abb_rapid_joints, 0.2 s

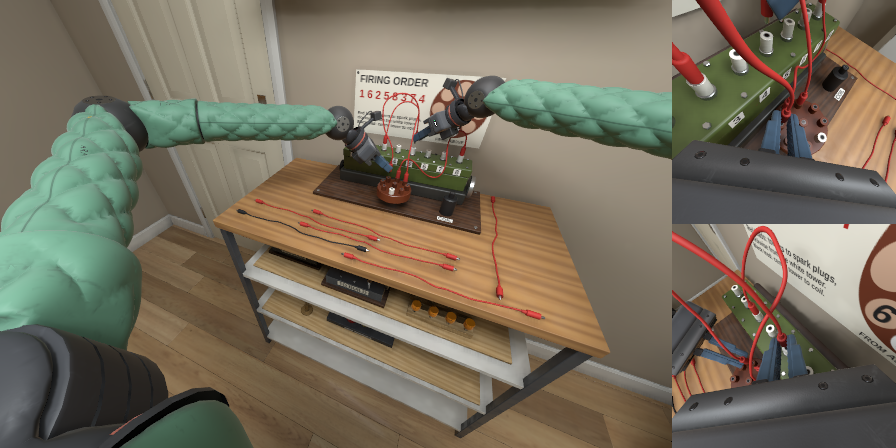R joints 102 26 -97 86 101 -39 0, 934 111 1035, 37 65 -66, 87 -50 0, 10. L joints 102 55 -104 105 109 -37 -18, 853 181 958, 38 -65 -66, -86 -50 0, 10. Torso joints 535. Base. Camera 142 38 1304, 70 32 -64, 41 -91 0
T_ROB_R: MoveAbsJ [102.2,25.5,-97.5,86.5,101.1,-39.3,-0.4], vmax, fine, tool0;
T_ROB_R: g_MoveTo 10.5;
T_ROB_L: MoveAbsJ [102.2,54.7,-103.9,104.6,109.1,-36.6,-18.5], vmax, fine, tool0;
T_ROB_L: g_MoveTo 10.5;
Set_torso [535.0];
Set_base [0.0,0.0,0.0];

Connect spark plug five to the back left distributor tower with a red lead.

T_ROB_R: MoveAbsJ [102.0,25.6,-97.6,86.6,100.8,-39.1,-0.2], vmax, fine, tool0;
T_ROB_R: g_MoveTo 0.0;
T_ROB_L: MoveAbsJ [101.5,54.9,-103.7,104.7,109.2,-36.0,-18.9], vmax, fine, tool0;
T_ROB_L: g_MoveTo 0.0;
